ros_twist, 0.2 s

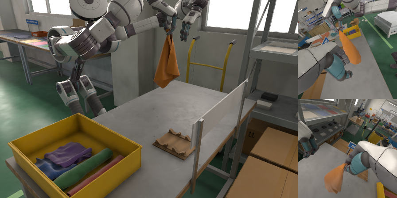R 736 86 1303, -2 17 -99, 100 9 0, 0, tips 20 49 153, 28 64 155, 6 59 153. L 712 302 1243, -14 -4 -99, -26 96 0, 32, tips 21 -32 153, 30 -84 154, 6 -85 154. Base. Camera 1429 -954 1465, -57 71 -42, 78 63 1

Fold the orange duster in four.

right_twist: {linear: {x: 0.000, y: 0.000, z: 0.000}, angular: {x: 0.00, y: 0.00, z: 0.00}}
right_gripper: {position: 0.000}
right_thumb: {thumb_x: 0.000, thumb_y: 0.000, thumb_z: 0.000}
right_index: {index_x: 0.000, index_y: 0.000, index_z: 0.000}
right_middle: {middle_x: 0.000, middle_y: 0.000, middle_z: 0.000}
left_twist: {linear: {x: 0.000, y: 0.000, z: 0.000}, angular: {x: 0.00, y: 0.00, z: 0.00}}
left_gripper: {position: 0.032}
left_thumb: {thumb_x: 0.000, thumb_y: 0.000, thumb_z: 0.000}
left_index: {index_x: 0.000, index_y: 0.000, index_z: 0.000}
left_middle: {middle_x: 0.000, middle_y: 0.000, middle_z: 0.000}
cmd_vel: {linear: {x: 0.000, y: 0.000}, angular: {z: 0.00}}
